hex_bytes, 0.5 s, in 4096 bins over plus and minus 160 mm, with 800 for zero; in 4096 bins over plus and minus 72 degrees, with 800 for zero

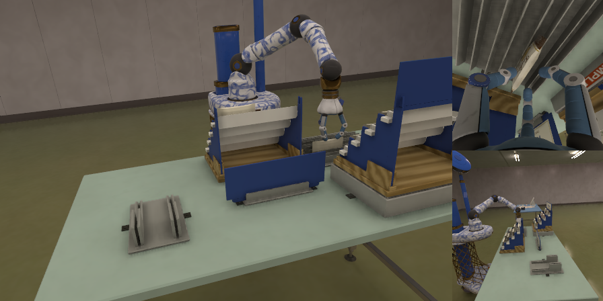R 379 408 1137, 1 100 -6, 26 -6 -96, 43, tips 0 -29 146, 26 15 146, -25 15 147. Base. Camera 492, -2 36 93, 100 7 0

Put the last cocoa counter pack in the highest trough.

7FF7F191D800800800B2D800800800800800800800800800800800800
